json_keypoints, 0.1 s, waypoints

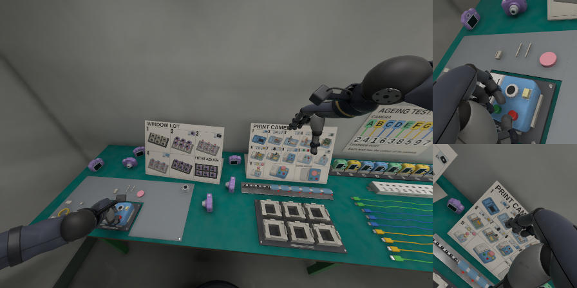R 450 -307 388, 0 0 -100, 100 0 0, 96, tips 15 -12 123, 21 106 124, 4 106 125, -13 107 122, -28 104 102. L 430 358 64, 7 -10 -99, -83 -55 0, 8, tips 18 -31 106, 18 -63 108, 7 -44 68, -10 -42 59, -22 -41 53. Base. Camera 134 -9 657, 76 -8 -65, -11 -99 0
{"right": {"points": [450.5, -307.2, 507.5, 392.5, -307.2, 387.5, 508.5, -307.3, 387.5], "thumb": [14.9, -12.0, 123.1], "index": [21.1, 105.6, 124.2], "middle": [3.9, 106.3, 125.3], "ring": [-12.6, 106.7, 121.6], "little": [-28.2, 104.4, 102.2]}, "left": {"points": [421.7, 369.7, 183.1, 418.5, 350.1, 63.9, 441.7, 365.5, 64.0], "thumb": [17.5, -30.6, 106.2], "index": [17.9, -62.7, 108.0], "middle": [6.6, -44.2, 67.8], "ring": [-9.9, -41.7, 58.6], "little": [-22.0, -40.5, 53.5]}, "base": [0.0, 0.0, 0.000]}

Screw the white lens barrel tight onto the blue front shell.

{"right": {"points": [451.7, -306.8, 506.5, 393.7, -306.7, 386.5, 509.7, -306.8, 386.4]}, "left": {"points": [422.3, 369.3, 192.3, 418.3, 349.3, 73.2, 442.1, 365.2, 73.1], "thumb": [17.6, -30.7, 106.6], "index": [18.0, -63.0, 108.0], "middle": [6.6, -43.7, 73.2], "ring": [-9.9, -40.6, 63.8], "little": [-21.7, -39.5, 58.0]}, "base": [-0.1, 0.0, 0.000]}
